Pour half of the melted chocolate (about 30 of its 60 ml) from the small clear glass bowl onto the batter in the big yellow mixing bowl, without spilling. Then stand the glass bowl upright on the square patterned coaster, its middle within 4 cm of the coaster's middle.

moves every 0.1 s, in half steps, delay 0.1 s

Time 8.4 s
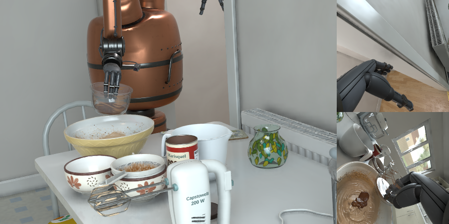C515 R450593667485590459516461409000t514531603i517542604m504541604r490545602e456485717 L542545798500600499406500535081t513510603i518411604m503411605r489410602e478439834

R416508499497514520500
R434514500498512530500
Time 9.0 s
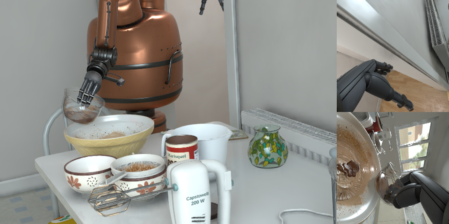C515 R431598666455580460518465408000t513531603i517542604m504541604r490545602e456493715 L542545798500600499406500535081t513510603i518411604m503411605r489410602e478439834

R506512500500500538500t500531483r500496499
R508510500500500536500
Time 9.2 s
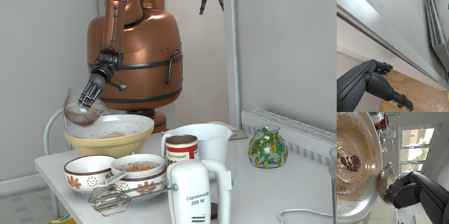C515 R432600666444573461523468408000t513531603i517542604m504542604r490546602e462497715 L542545798500600499406500535081t513510603i518411604m503411605r489410602e478439834

R510508501500500534500
R508506500498500530500r501493497
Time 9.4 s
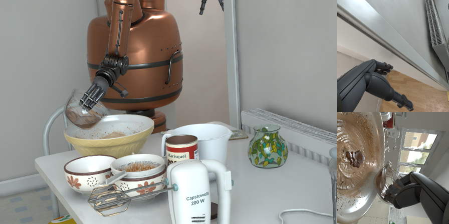C515 R432601666435565461527472408000t512531603i517542604m504542604r489547603e467501715 L542545798500600499406500535081t513510603i518411604m503411605r489410602e478439834

R506504500498500526500
R504502500499502522500
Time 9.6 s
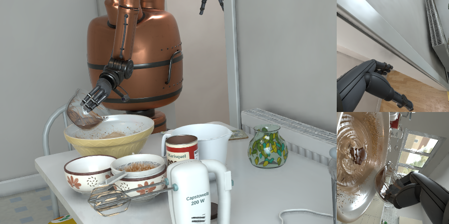C515 R433602666428557460530474408000t512531603i517542604m504542604r489547603e471505716 L542545798500600499406500535081t513510603i518411604m503411605r489410602e478439834

R504502502499502516500
R504500502499500512500
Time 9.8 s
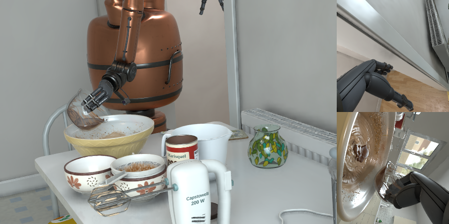C515 R433602666424551461532477408000t512531603i517542604m504542604r489547603e473507716 L542545798500600499406500535081t513510603i518411604m503411605r489410602e478439834

hold
hold
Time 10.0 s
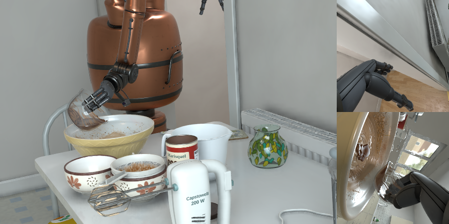C515 R433602666422548461533478408000t512531603i517542604m504542604r489547603e475509717 L542545798500600499406500535081t513510603i518411604m503411605r489410602e478439834

R500498500
R502496500500500506500
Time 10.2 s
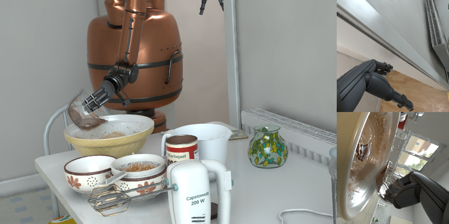C515 R433602666422548461533478408000t512531603i517542604m504542604r489547603e475509717 L542545798500600499406500535081t513510603i518411604m503411605r489410602e478439834

R504492500499500512500
R506490500499500516500
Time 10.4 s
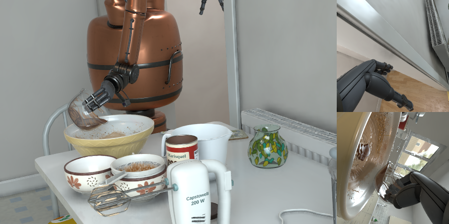C515 R433602666420546461533480408000t512531603i517542604m504542604r489547603e475509717 L542545798500600499406500535081t513510603i518411604m503411605r489410602e478439834

R506490500499500516500
R508492500499500516500
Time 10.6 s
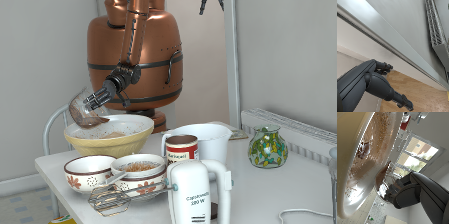C515 R434601666418541461535482408000t512531603i517542604m504542604r489547603e477510717 L542545798500600499406500535081t513510603i518411604m503411605r489410602e478439834

R506490502499500516500t501530484r501492496
R508492502499500516500
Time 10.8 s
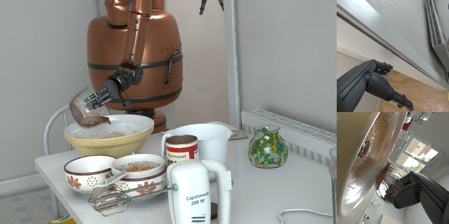C515 R435600666415536461536484408000t512531603i517542604m504542604r489547603e479511718 L542545798500600499406500535081t513510603i518411604m503411605r489410602e478439834

R506492500499500514500
R506494500499500512500
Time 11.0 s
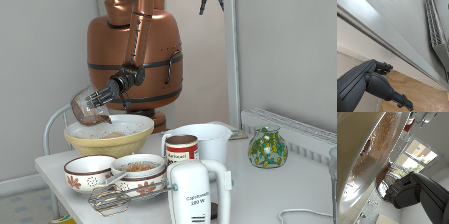C515 R435599666413531461537486408000t512531603i517541604m504542604r489547603e480511719 L542545798500600499406500535081t513510603i518411604m503411605r489410602e478439834

R504492500499500512500
R504494500499500510500e500504500
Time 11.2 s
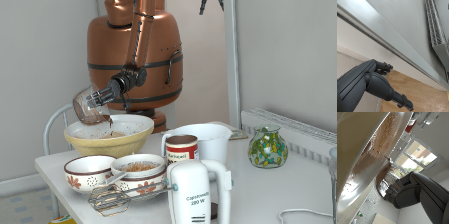C515 R436599666412527461537488408000t512530604i517541604m504542604r489547603e481512719 L542545798500600499406500535081t513510603i518411604m503411605r489410602e478439834

R504496500498500506500
R502496500498500504500
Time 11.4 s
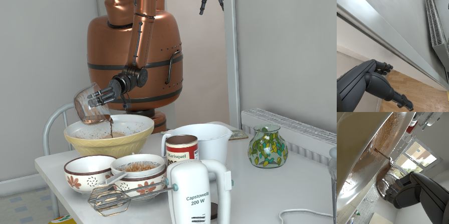C515 R436598666411524461538489408000t512530604i517541604m504542604r489547603e482513719 L542545798500600499406500535081t513510603i518411604m503411605r489410602e478439834

R502496500500500504500
hold
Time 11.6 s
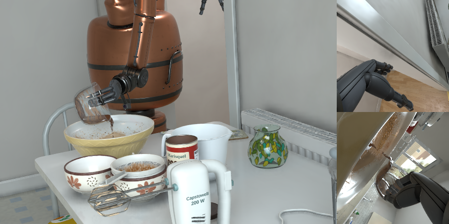C515 R436598666411523461538490408000t512530604i517541604m504542604r489547603e482513719 L542545798500600499406500535081t513510603i518411604m503411605r489410602e478439834

hold
hold
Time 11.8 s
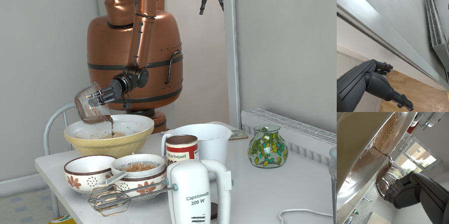C515 R436598666411523461538490408000t512530604i517541604m504542604r489547603e482513719 L542545798500600499406500535081t513510603i518411604m503411605r489410602e478439834

hold
hold
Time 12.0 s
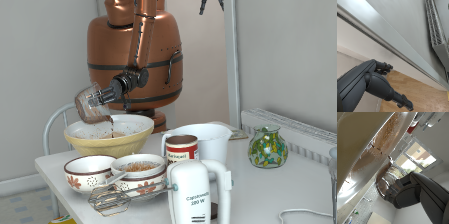C515 R436598666411523461538490408000t512530604i517541604m504542604r489547603e482513719 L542545798500600499406500535081t513510603i518411604m503411605r489410602e478439834

hold
hold
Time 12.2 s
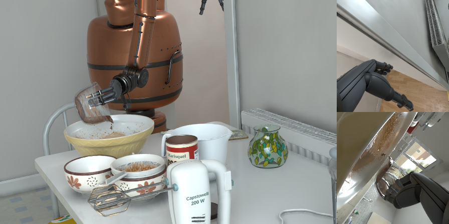C515 R436598666411523461538490408000t512530604i517541604m504542604r489547603e482513719 L542545798500600499406500535081t513510603i518411604m503411605r489410602e478439834

hold
hold
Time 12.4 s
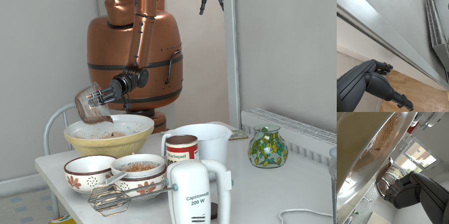C515 R436598666411523461538490408000t512530604i517541604m504542604r489547603e482513719 L542545798500600499406500535081t513510603i518411604m503411605r489410602e478439834

hold
hold
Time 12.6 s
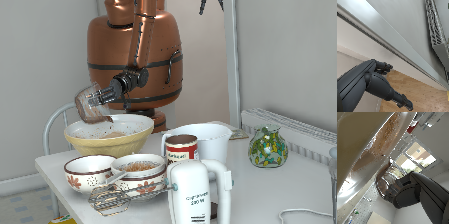C515 R436598666411523461538490408000t512530604i517541604m504542604r489547603e482513719 L542545798500600499406500535081t513510603i518411604m503411605r489410602e478439834

Rt502530484
hold
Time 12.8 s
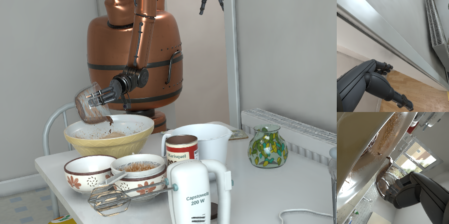C515 R436598666411523461538490408000t512530604i517541604m504542604r489547603e482513719 L542545798500600499406500535081t513510603i518411604m503411605r489410602e478439834

hold
hold
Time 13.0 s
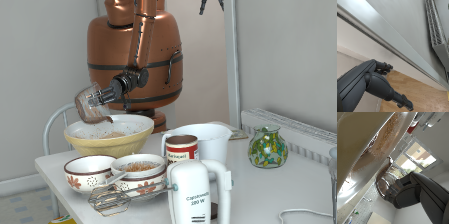C515 R436598666411523461538490408000t512530604i517541604m504542604r489547603e482513719 L542545798500600499406500535081t513510603i518411604m503411605r489410602e478439834

hold
hold
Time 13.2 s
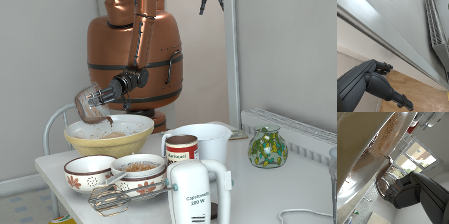C515 R436598666411523461538490408000t512530604i517541604m504542604r489547603e482513719 L542545798500600499406500535081t513510603i518411604m503411605r489410602e478439834

hold
hold
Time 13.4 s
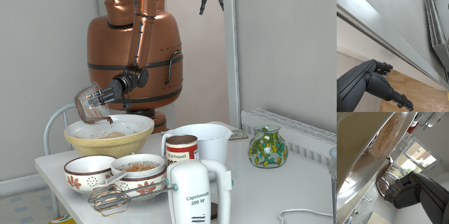C515 R436598666411523461538490408000t512530604i517541604m504542604r489547603e482513719 L542545798500600499406500535081t513510603i518411604m503411605r489410602e478439834

hold
hold
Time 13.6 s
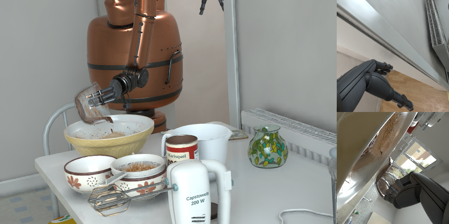C515 R436598666411523461538490408000t512530604i517541604m504542604r489547603e482513719 L542545798500600499406500535081t513510603i518411604m503411605r489410602e478439834

hold
hold
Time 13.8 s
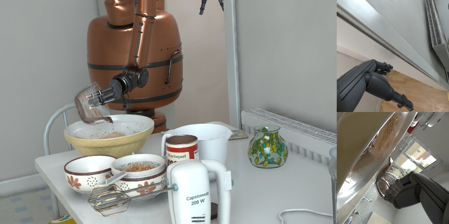C515 R436598666411523461538490408000t512530604i517541604m504542604r489547603e482513719 L542545798500600499406500535081t513510603i518411604m503411605r489410602e478439834

hold
hold
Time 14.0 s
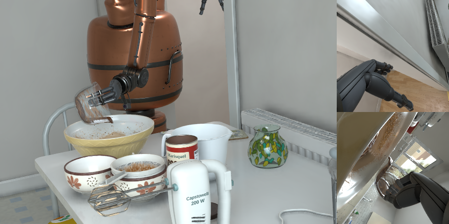C515 R436598666411523461538490408000t512530604i517541604m504542604r489547603e482513719 L542545798500600499406500535081t513510603i518411604m503411605r489410602e478439834

hold
hold
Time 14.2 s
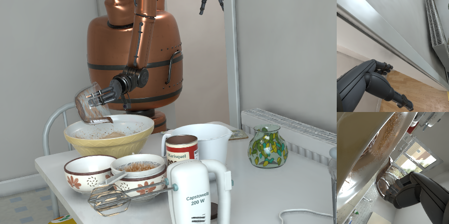C515 R436598666411523461538490408000t512530604i517541604m504542604r489547603e482513719 L542545798500600499406500535081t513510603i518411604m503411605r489410602e478439834

R500498502498500498500
R496502502499500490500
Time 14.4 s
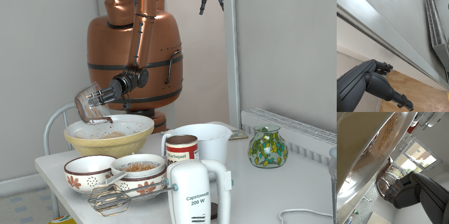C515 R436598666411523461538490408000t512530604i517541604m504542604r489547603e482513719 L542545798500600499406500535081t513510603i518411604m503411605r489410602e478439834

R492506502499500482500
R488508501499500476500t503530484i499482489r501491496
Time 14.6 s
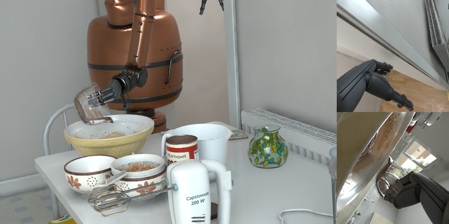C515 R436598666412527461537488408000t512530604i517541604m504542604r489547603e481513719 L542545798500600499406500535081t513510603i518411604m503411605r489410602e478439834

R488508501498500472500
R488510501498500470500
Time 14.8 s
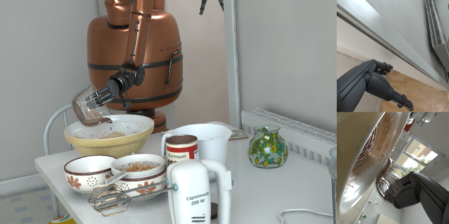C515 R435600666415535461536484408000t513530604i517541604m504542604r489546603e479511718 L542545798500600499406500535081t513510603i518411604m503411605r489410602e478439834

R490510501498500472500
R492504502499500480500
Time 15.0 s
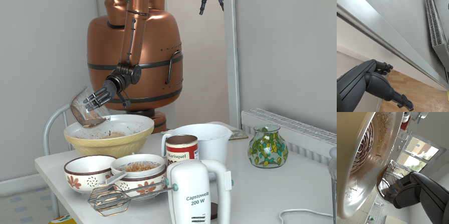C515 R434601666419545461534480408000t513530604i517541604m504542604r489546603e476510717 L542545798500600499406500535081t513510603i518411604m503411605r489410602e478439834

R496498502499500488500
R498496502498500494500
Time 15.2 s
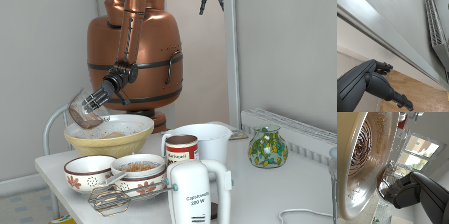C515 R433602666423550461532478408000t513530604i517541604m504542604r489546603e474508717 L542545798500600499406500535081t513510603i518411604m503411605r489410602e478439834

hold
hold
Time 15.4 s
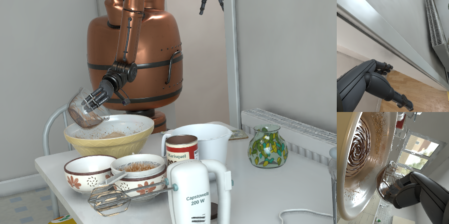C515 R433602666423551461532477408000t513530604i517541604m504542604r489545603e473508716 L542545798500600499406500535081t513510603i518411604m503411605r489410602e478439834

hold
hold
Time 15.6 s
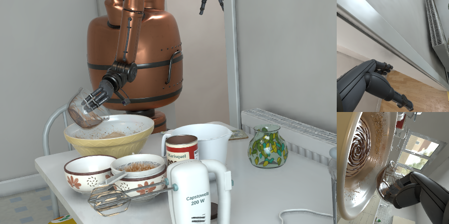C515 R433602666423551461532477408000t513530604i517541604m504542604r489545603e473508716 L542545798500600499406500535081t513510603i518411604m503411605r489410602e478439834

hold
hold
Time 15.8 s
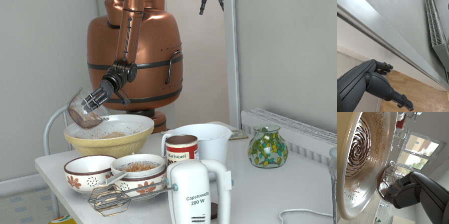C515 R433602666423551461532477408000t513530604i517541604m504542604r489545603e473508716 L542545798500600499406500535081t513510603i518411604m503411605r489410602e478439834

hold
hold
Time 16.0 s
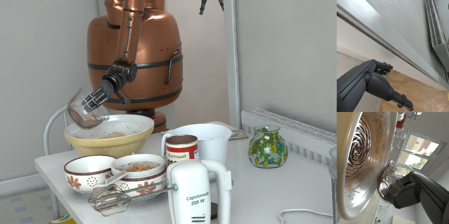C515 R433602666423551461532477408000t513530604i517541604m504542604r489545603e473508716 L542545798500600499406500535081t513510603i518411604m503411605r489410602e478439834

hold
hold
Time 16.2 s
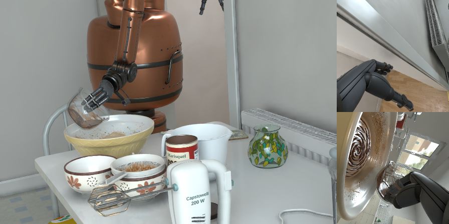C515 R433602666423551461532477408000t513530604i517541604m504542604r489545603e473508716 L542545798500600499406500535081t513510603i518411604m503411605r489410602e478439834

hold
hold
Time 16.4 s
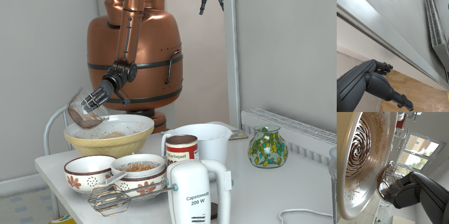C515 R433602666423551461532477408000t513530604i517541604m504542604r489545603e473508716 L542545798500600499406500535081t513510603i518411604m503411605r489410602e478439834

hold
hold
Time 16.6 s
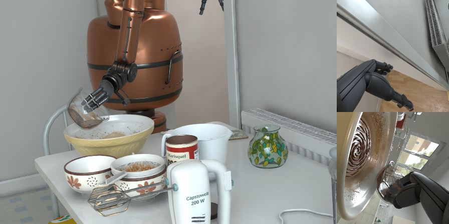C515 R433602666423551461532477408000t513530604i517541604m504542604r489545603e473508716 L542545798500600499406500535081t513510603i518411604m503411605r489410602e478439834

hold
hold
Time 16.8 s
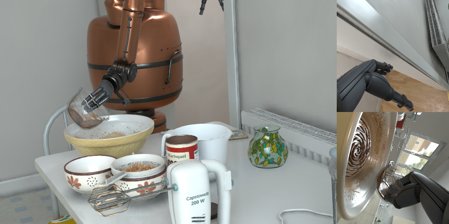C515 R433602666423551461532477408000t513530604i517541604m504542604r489545603e473508716 L542545798500600499406500535081t513510603i518411604m503411605r489410602e478439834

hold
R504498500500500506500
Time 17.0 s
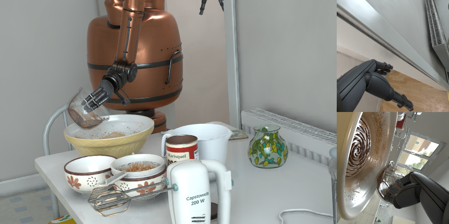C515 R433602666423551461532477408000t513530604i517541604m504542604r489545603e473508716 L542545798500600499406500535081t513510603i518411604m503411605r489410602e478439834

R506496500499500514500
R508494500499500518500
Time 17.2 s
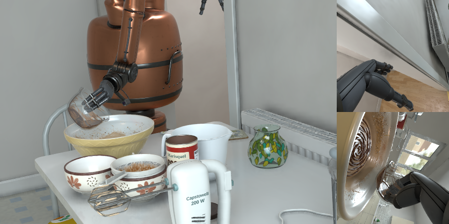C515 R433602666422549461532479408000t513530604i517541604m504542604r489545603e474508716 L542545798500600499406500535081t513510603i518411604m503411605r489410602e478439834

R506490500499500520500
R506488500499500520500
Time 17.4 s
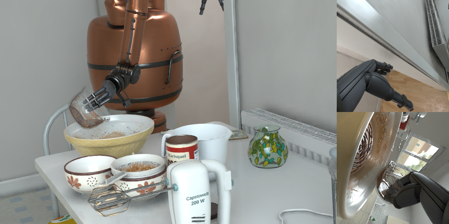C515 R434601666419543461534481408000t513530604i517541604m504542604r489545603e476509717 L542545798500600499406500535081t513510603i518411604m503411605r489410602e478439834

R508490500499500520500
R508490500501500518500
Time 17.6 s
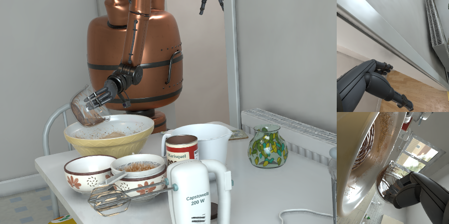C515 R434600666416537461535483408000t513530604i517541604m504542604r489545603e478510718 L542545798500600499406500535081t513510603i518411604m503411605r489410602e478439834

R508492500501500516500
R506492500499500514500
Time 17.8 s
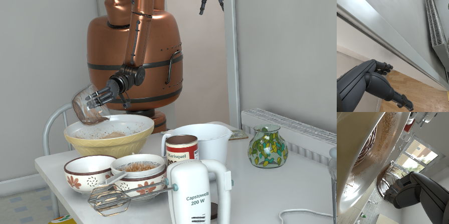C515 R435599666413531461537487408000t513530604i517541604m504542604r489545602e480511719 L542545798500600499406500535081t513510603i518411604m503411605r489410602e478439834

R506494500499500514500
R506494500499500510500t502530484i499482489r502491496
